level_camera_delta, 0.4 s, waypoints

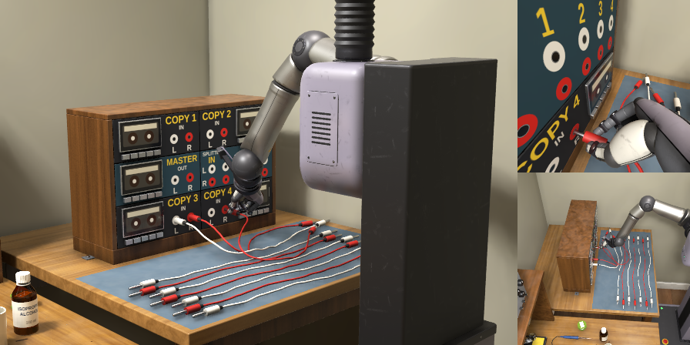R -60 459 1883, -57 73 39, 72 21 66, 2, tips 12 28 104, 15 49 106, 6 38 53, -9 36 47. Base. Camera 1334, 0 19 98, 100 0 0

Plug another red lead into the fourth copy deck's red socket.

R495500506500500500498t504518493i502483492m500500500r500499500 B500500500
